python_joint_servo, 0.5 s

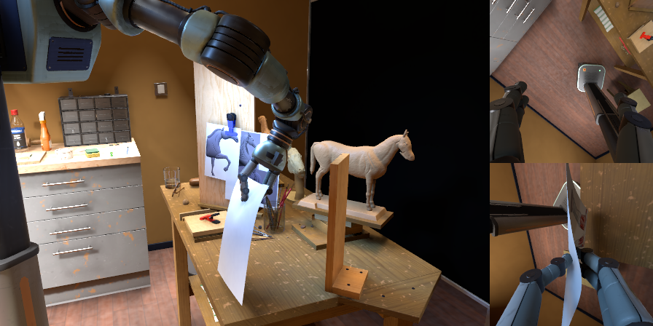R joints -25 70 92 91 -88 42, 247 -468 1033, -37 37 -85, 61 -60 -52, 0, tips 0 -6 146, 12 5 148, -12 5 148. L joints 14 125 138 -55 75 -51, 315 325 1377, 0 0 -100, 0 -100 0, 126, tips 0 75 145, 12 -74 147, -12 -74 147. Torso joints 939. Camera -561 -846 1353, 87 42 -25, 43 -90 -1
right.servo_j([-0.443, 1.214, 1.614, 1.591, -1.537, 0.732])
right.gripper.move(0.000)
right.move_thumb(0.000, -0.006, 0.146)
right.move_index(0.012, 0.005, 0.148)
right.move_middle(-0.012, 0.005, 0.148)
left.servo_j([0.237, 2.184, 2.400, -0.964, 1.315, -0.898])
left.gripper.move(0.126)
left.move_thumb(0.000, 0.075, 0.145)
left.move_index(0.012, -0.074, 0.147)
left.move_middle(-0.012, -0.074, 0.147)
torso.move(0.939)

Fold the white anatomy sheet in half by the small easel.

right.servo_j([-0.421, 1.208, 1.601, 1.591, -1.567, 0.729])
right.move_thumb(0.000, 0.003, 0.142)
right.move_index(0.012, -0.005, 0.143)
right.move_middle(-0.012, -0.004, 0.144)
left.servo_j([0.236, 2.186, 2.399, -0.964, 1.314, -0.899])
